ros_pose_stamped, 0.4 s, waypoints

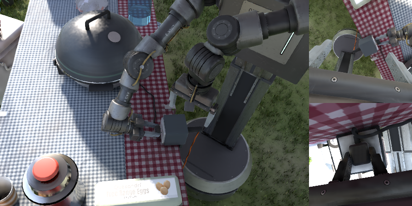R 412 -216 54, -60 72 -35, -77 -64 1, 35. L 509 -67 428, 0 0 -100, 0 -100 0, 110. Camera 1001 76 1106, -53 -29 -79, -56 83 7
right_pose: {position: {x: 0.4119, y: -0.2160, z: 0.0541}, orientation: {x: -0.744, y: 0.352, z: 0.516, w: 0.239}}
right_gripper: {position: 0.0349}
left_pose: {position: {x: 0.5091, y: -0.0666, z: 0.4277}, orientation: {x: -1.000, y: 0.000, z: 0.001, w: 0.001}}
left_gripper: {position: 0.1100}

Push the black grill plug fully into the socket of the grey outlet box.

right_pose: {position: {x: 0.3979, y: -0.1988, z: 0.0521}, orientation: {x: -0.740, y: 0.347, z: 0.523, w: 0.242}}
right_gripper: {position: 0.0249}
left_pose: {position: {x: 0.5080, y: -0.0651, z: 0.4293}, orientation: {x: -1.000, y: 0.000, z: 0.000, w: 0.000}}
